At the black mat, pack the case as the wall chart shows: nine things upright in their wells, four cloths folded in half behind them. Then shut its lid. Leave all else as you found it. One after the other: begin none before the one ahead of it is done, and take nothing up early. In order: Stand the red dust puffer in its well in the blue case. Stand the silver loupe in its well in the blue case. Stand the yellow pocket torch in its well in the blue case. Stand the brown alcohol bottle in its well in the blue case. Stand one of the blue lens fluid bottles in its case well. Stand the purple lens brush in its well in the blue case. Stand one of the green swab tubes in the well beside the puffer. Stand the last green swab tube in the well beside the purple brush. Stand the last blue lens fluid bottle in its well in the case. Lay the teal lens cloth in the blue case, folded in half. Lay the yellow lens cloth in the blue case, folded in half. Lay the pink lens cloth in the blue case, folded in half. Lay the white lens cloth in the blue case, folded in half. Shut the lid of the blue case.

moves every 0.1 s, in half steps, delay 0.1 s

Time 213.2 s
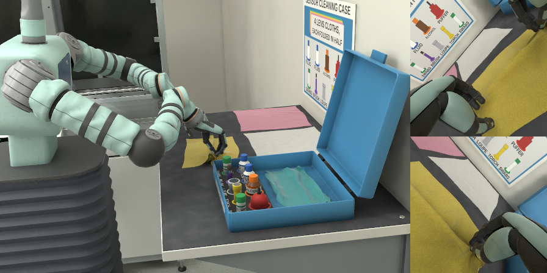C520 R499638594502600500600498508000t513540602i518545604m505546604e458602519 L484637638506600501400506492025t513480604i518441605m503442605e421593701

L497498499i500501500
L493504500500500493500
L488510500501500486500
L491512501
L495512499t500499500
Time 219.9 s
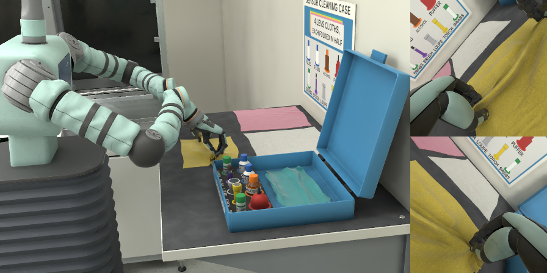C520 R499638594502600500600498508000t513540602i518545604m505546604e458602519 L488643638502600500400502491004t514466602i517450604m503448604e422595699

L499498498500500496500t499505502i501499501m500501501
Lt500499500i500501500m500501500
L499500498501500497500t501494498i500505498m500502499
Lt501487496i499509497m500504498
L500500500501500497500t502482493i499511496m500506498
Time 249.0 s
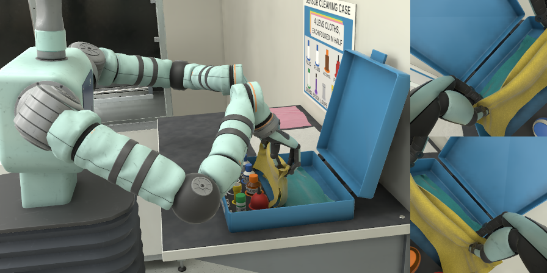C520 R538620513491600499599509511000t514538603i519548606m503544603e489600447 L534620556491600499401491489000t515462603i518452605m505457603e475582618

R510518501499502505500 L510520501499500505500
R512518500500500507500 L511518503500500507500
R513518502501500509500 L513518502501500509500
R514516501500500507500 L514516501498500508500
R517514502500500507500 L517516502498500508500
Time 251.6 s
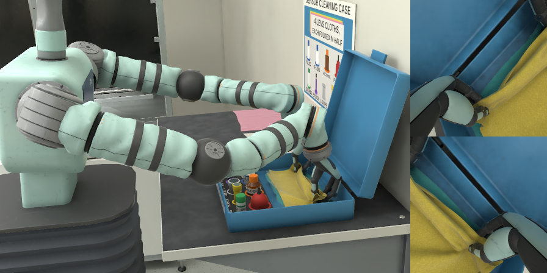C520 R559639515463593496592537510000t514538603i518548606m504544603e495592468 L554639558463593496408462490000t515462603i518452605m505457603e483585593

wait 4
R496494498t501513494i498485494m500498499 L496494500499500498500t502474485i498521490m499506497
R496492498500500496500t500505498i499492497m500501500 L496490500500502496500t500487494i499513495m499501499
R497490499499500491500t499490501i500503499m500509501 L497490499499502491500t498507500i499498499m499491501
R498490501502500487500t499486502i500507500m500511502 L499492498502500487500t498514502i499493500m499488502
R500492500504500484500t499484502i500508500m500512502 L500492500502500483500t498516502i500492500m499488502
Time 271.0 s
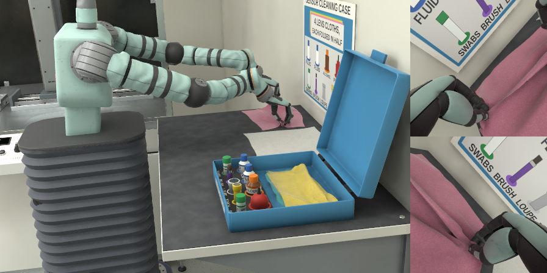C520 R560643669508600500600492506000t514537602i517548605m504546604e485594609 L556637715505600500400505494000t510465604i518458605m503455605e462587741

Li500494500m500495501
Lt500503500i500498500
hold
L495500499t500506500i500495500m500495500
L491504496
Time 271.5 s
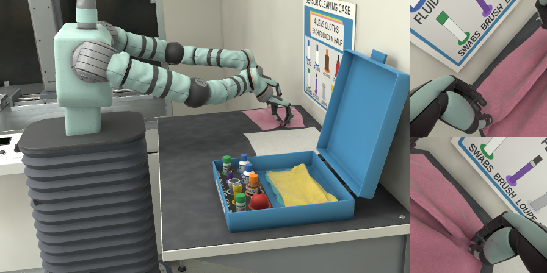C520 R560643669508600500600492506000t514537602i517548605m503546604e485594609 L556637715505600500400505494014t513474604i518447605m503447606e462587741

L488508495i500495500
L488512495t500505500i500495500m500495500
L490514494
L494514494
L498512497
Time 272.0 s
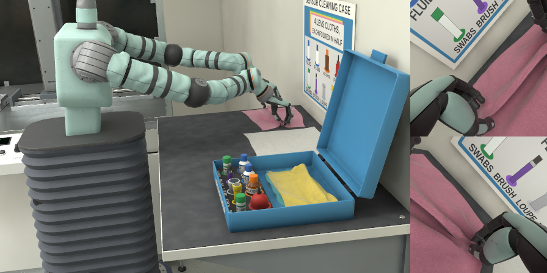C520 R560643669508600500600492506000t514537602i517548605m503546604e485594609 L554640714505600500400505494028t513481604i518440605m503440605e460590742

L499508498
L497506499
L496504498
Le504494495
hold
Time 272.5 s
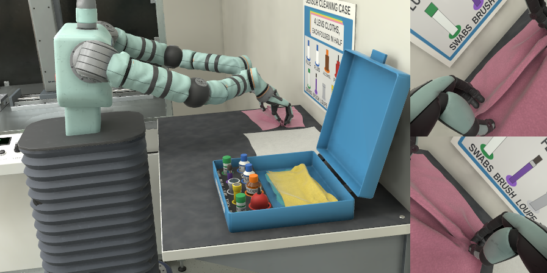C520 R560643669508600500600492506000t514537602i517548605m503546604e485594609 L554643714505600500400505494030t513482604i518439605m503439606e460591741

Lt500502501
hold
hold
L500502500t501498500i500502500m500502500
L503502501t501490498i499506499m500504499
L503502501t502482496i499511498m500507498
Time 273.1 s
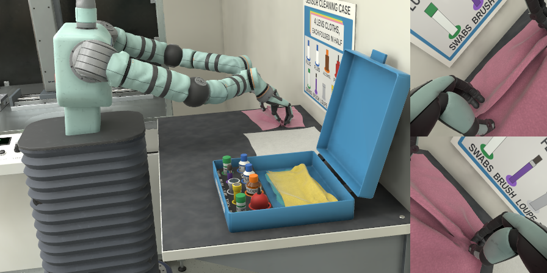C520 R560643669508600500600492506000t514537602i517548605m503546604e485594610 L554643714505600500400505494029t512482604i518440605m503440605e460590741

Ri500487495 L504502500501498497500t502477493i499513496m500508497
L506500499t502481494i500511497m500507498
Lt501489496i500507498m500505499
L502496499i500505499m500504500
Rt501514494 Lt500493498i500506499m500503500
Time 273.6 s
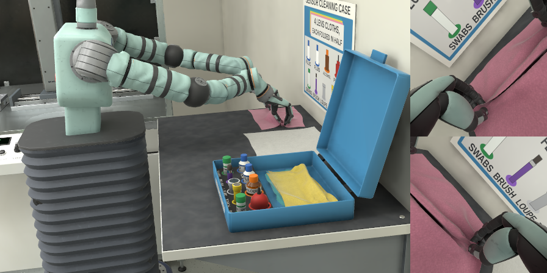C520 R560643669508600500600492506000t514537602i518548605m503546604e485594610 L555643714506600500400506493000t514463600i517451603m503449603e461590740

R497500499 L502496499501500497500t501492497i500507498m500504499
L504498500t501491497i500508498
Rm500496498 Lt501490496i499509497m501504499
L503498498
L504500500i499510497
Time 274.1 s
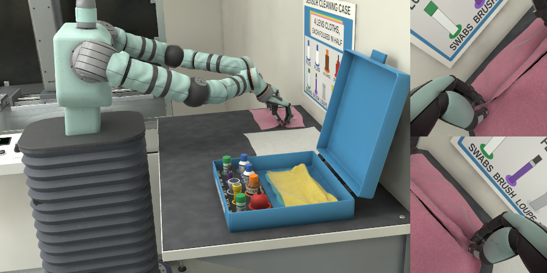C520 R560643669508600500600492506000t515537602i518548605m503546604e485594610 L556643714507600501400507493000t514463601i517452604m504453602e461590739

L503500501t501489496m500503500
L503500501
L503502501t501487495i500510496
Li500511496m500503499
Lm500503499
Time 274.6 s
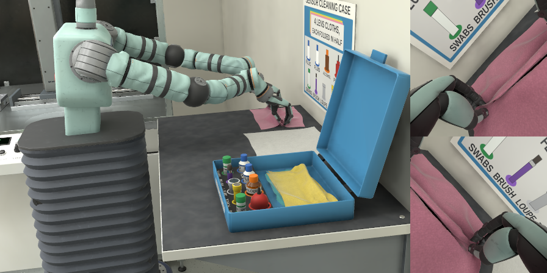C520 R560643669508600500600492506000t515537602i518548605m503545603e485594610 L557643714507600501400507493000t514464602i517453605m504455603e462590738

Lt501487494
Lt501486494i500512495m500504499
L500502500
L500500500500500500500
R497496499 L498498501
R497492499 L498494501t501486494
R497484499 L498484501i498512495
R497474499 L497474499m500504498
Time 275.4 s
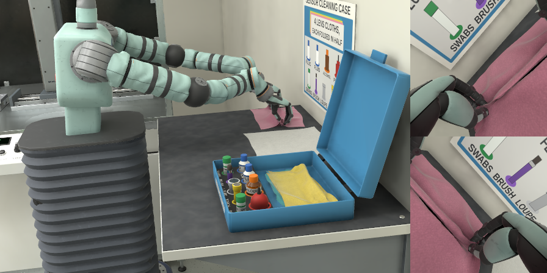C520 R560642669507600500600493506000t515537602i518548605m503545603e485594609 L558643714507600500400507494000t514463602i519453605m504456604e462590738

R496466498 L496466498t501486493
R496462498 L496460498
R496458498 L496456498t502485493
R496456498 L496456498
R497456499 L496456498
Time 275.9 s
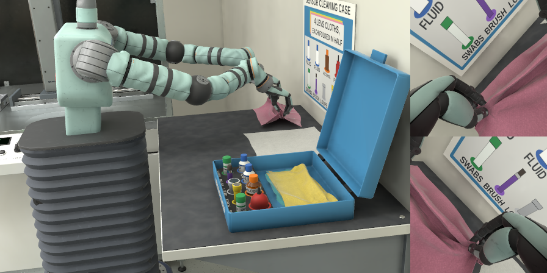C520 R560633669508600501600492506000t515537602i518548605m503545603e487592608 L558633714507600500400507493000t513463602i519453605m503456604e462586740

R497456499 L498454497
R497456499 L498452497
R497456495 L496454498
R496456493e509482492 L493456492
R496458489 L492458486
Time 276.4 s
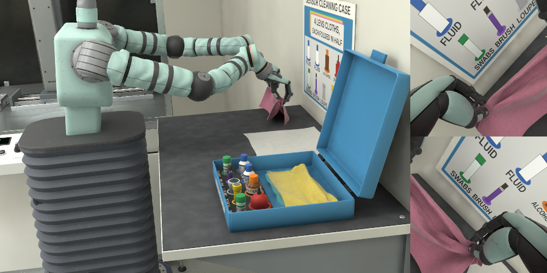C520 R560622669508600501600492506000t515537602i518548605m503545603e488589607 L558621714507600500400507493000t513463602i519453605m503456604e463581742

R493460483501498502500 L491460480500498500500
R491462477501496502500 L486462476500496500500e508478498
R491466473499494503500 L483466471501496502500
R491468468 L484470468499496503500
R489470469499496503500 L484470468499496503500
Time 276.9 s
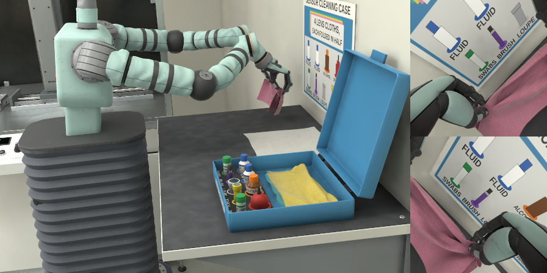C520 R558612664506600501599494509000t515537602i518548605m503544603e491587601 L554612708507600501401507491000t513463602i519453605m503456604e464576743

R489472469499494503500 L482472469
R490472467 L484472468500496500500
R490472467500496500500 L484470468500496500500
R491470468499494503500 L482470469499496503500
R489470469 L482472469499496503500
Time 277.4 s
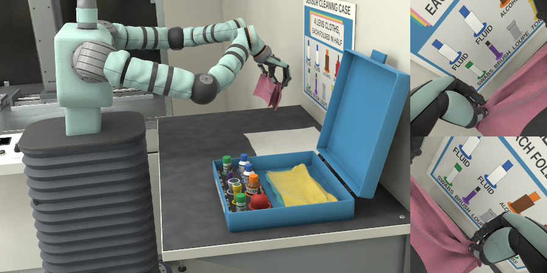C520 R556605655505600501599495514000t515537602i518548605m503544603e491587593 L550605699506600501401506487000t513463602i519453605m503456604e465573741

R490472471501496502500 L486474471501496502500
R490476476 L486478476501496502500
R492482479498498501500 L488480479
R494486485498498501500 L490484483498498501500
R497488490 L492490491
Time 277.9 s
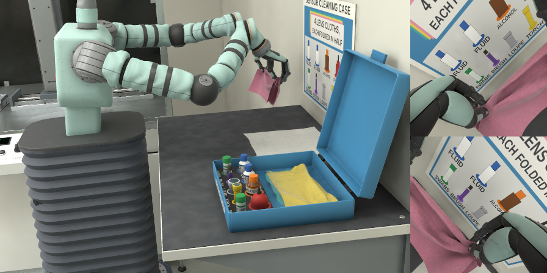C520 R554599648504600501598496517000t515537602i518548605m503544603e492587587 L547599693504600501401504484000t513463602i519453605m503456604e467570739

R495492496501498502500 L495492496
hold
R497496499
hold
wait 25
B500498500
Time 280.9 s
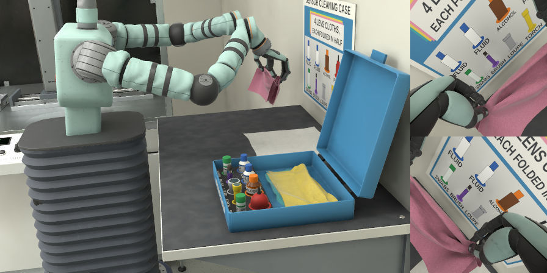C520 R554598647503600501598497518000t515537602i518548605m503544603e492586586 L547599692504600500401504483000t513463602i519453605m503456604e468569738

B499492500
B499484499
B498475498
B497467498
B497460497
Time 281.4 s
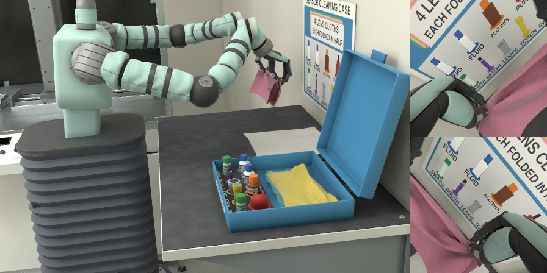C520 R555598639503600501598497517000t515537602i518548605m503544603e492586579 L548599683504600500401504484000t513463602i519453605m503456604e469569731

B497453497
B496447497
B495443496
B495438496
B495434496
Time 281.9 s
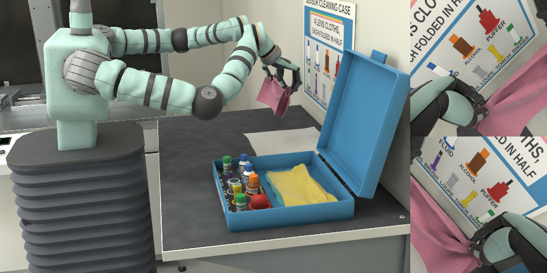C520 R557598608503600501599497516000t515537602i518548605m503544603e494586551 L551599653504600500401504485000t513463602i519453605m503456604e472569703

B495432495
B495431495
B494431495
B494432496
B495434496
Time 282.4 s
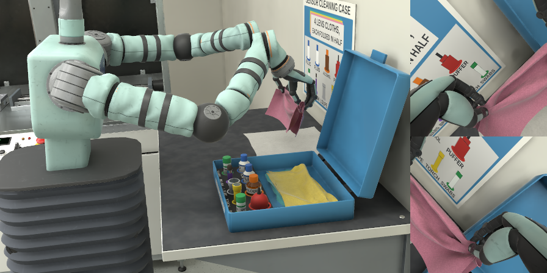C520 R560598567503600501599497514000t515537602i518548605m503544603e496586512 L554599611504600500401504487000t513463602i519453605m503456604e477569665

B495437496
B495440496
B496444496
B496450496
B497457497
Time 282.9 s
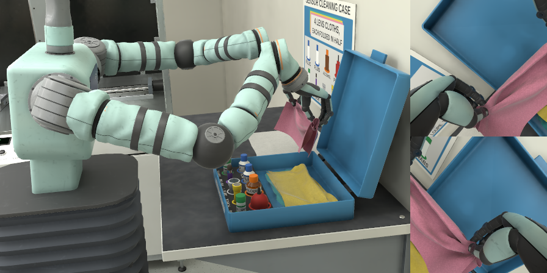C520 R562598531503600501599497513000t515537602i518548605m503544603e497586476 L557598575504600501401504488000t513463602i519453605m503456604e480569629

B497464498
B498471498
B499479499
B499488499
B499495500
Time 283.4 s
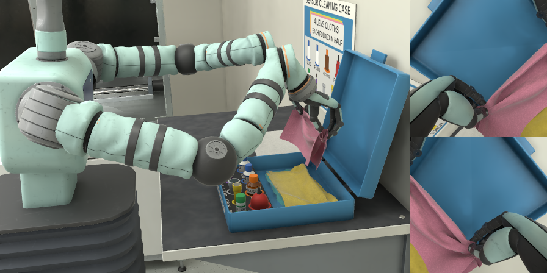C520 R563598513503600501599497512000t515537602i518548605m503544603e497586457 L558598558504600501401504489000t513463602i519453605m503456604e482569610

hold
hold
hold
hold
hold
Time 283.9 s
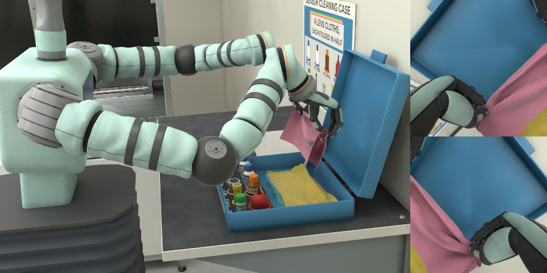C520 R563598513503600501599497512000t515537602i518548605m503544603e497586455 L558599558504600500401504489000t513463602i519453605m503456604e482569609

hold
hold
hold
hold
hold
